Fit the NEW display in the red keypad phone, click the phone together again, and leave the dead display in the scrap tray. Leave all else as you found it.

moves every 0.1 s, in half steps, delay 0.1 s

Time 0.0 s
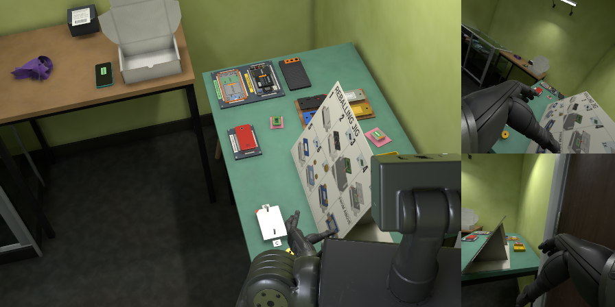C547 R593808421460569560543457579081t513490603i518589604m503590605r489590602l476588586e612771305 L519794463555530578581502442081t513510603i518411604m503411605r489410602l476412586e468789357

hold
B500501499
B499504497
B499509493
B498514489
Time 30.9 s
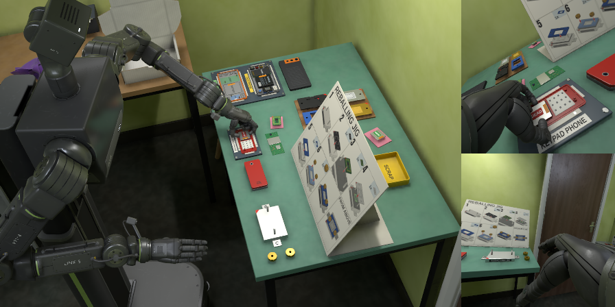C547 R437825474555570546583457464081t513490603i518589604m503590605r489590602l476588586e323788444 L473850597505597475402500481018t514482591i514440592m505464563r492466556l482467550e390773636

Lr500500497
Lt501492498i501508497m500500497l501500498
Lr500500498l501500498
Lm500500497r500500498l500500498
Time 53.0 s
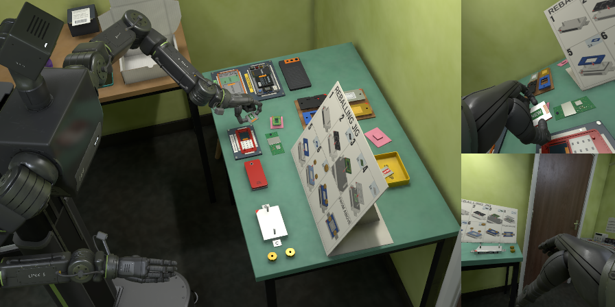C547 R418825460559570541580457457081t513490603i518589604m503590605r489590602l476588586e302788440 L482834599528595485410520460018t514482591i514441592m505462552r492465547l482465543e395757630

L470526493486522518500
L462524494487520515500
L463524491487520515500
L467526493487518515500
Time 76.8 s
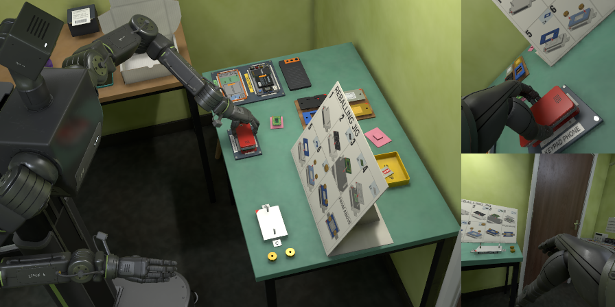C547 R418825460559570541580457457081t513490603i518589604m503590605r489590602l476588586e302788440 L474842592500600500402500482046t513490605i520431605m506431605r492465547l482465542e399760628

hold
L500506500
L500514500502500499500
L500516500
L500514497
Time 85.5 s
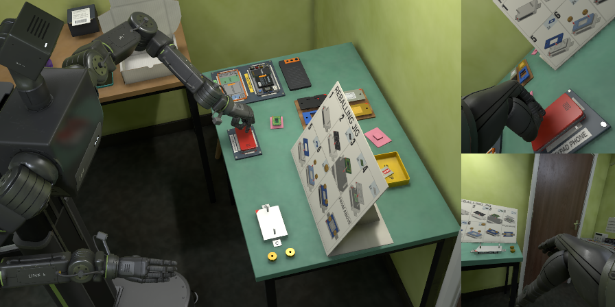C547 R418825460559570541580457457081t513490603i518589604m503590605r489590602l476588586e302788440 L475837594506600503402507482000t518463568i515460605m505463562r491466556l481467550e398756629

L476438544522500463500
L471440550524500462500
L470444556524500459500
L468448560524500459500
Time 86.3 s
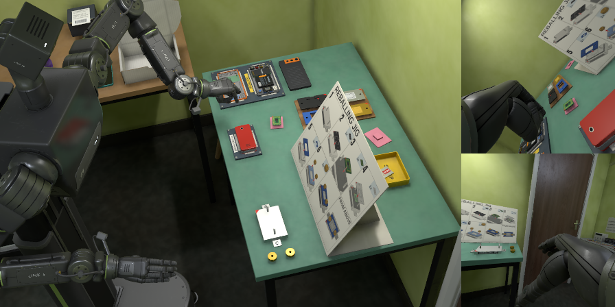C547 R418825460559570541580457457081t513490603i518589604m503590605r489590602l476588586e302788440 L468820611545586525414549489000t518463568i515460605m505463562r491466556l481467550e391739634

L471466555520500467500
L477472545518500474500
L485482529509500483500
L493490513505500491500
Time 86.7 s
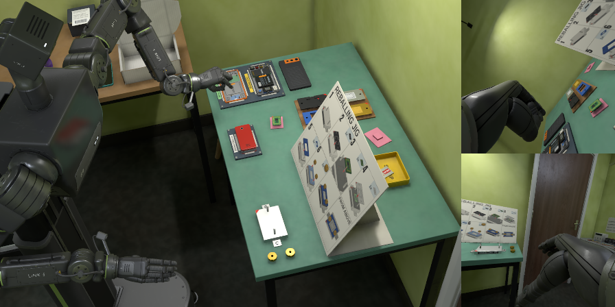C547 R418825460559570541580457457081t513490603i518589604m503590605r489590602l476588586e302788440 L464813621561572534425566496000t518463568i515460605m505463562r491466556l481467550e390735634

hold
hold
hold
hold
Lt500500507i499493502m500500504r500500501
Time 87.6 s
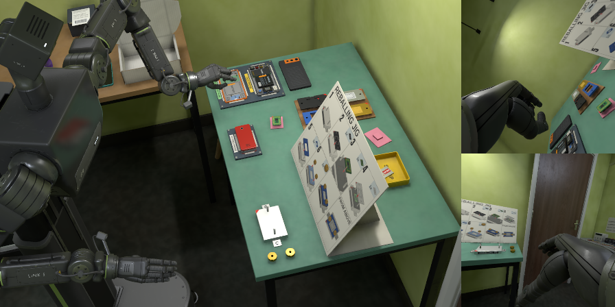C547 R418825460559570541580457457081t513490603i518589604m503590605r489590602l476588586e302788440 L464812623563568536428569497038t514486603i515427608m503444599r490457590l481466575e390735634

Lt499524500m500470507l495451514
Lm500485500r500478500l499469498
Lr500490498l500487495
Ll500493496
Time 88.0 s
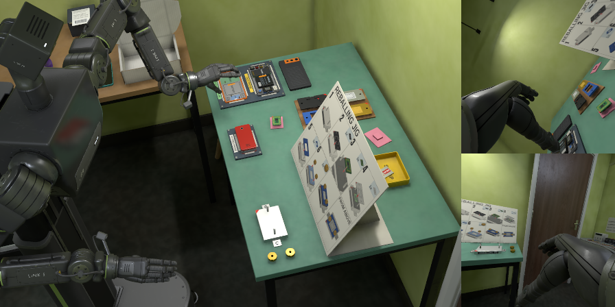C547 R418825460559570541580457457081t513490603i518589604m503590605r489590602l476588586e302788440 L464812623563568536428569497081t513510603i518412605m503413606r489414603l477418589e390735634

Lr500497499l499494497
hold
hold
hold
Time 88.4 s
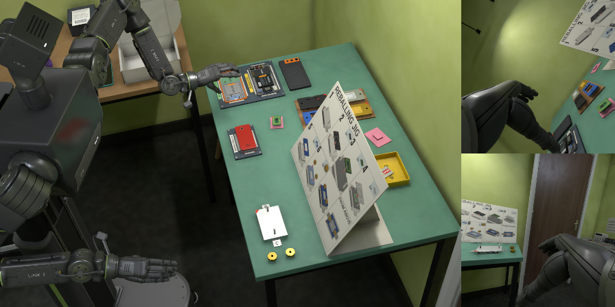C547 R418825460559570541580457457081t513490603i518589604m503590605r489590602l476588586e302788440 L464812623563568536428569497081t513510603i518412605m503411605r489410602l476413586e390735634

hold
hold
hold
hold
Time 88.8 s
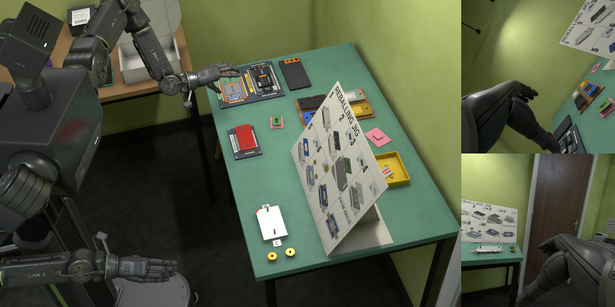C547 R418825460559570541580457457081t513490603i518589604m503590605r489590602l476588586e302788440 L464812623563568536428569497081t513510603i518412605m503411605r489410602l476412586e390735634

hold
hold
hold
hold
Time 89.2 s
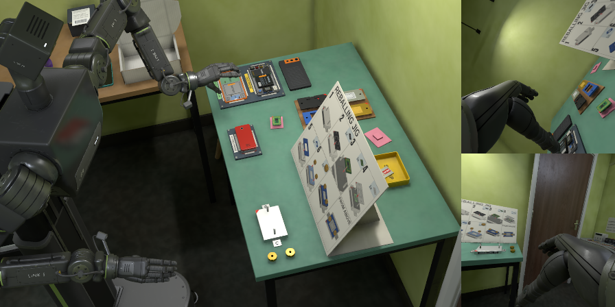C547 R418825460559570541580457457081t513490603i518589604m503590605r489590602l476588586e302788440 L464812623563568536428569497081t513510603i518412605m503411605r489410602l476412586e390735634

done
